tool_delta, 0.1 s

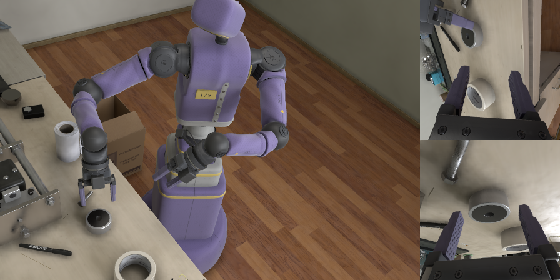R -140 1006 777, 11 94 -32, 95 -1 30, 68. L 30 938 807, -68 71 -16, 68 70 21, 48. Camera 1063, 11 69 72, 99 -16 0

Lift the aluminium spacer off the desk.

R499497500501501500500 L500499500501500500500
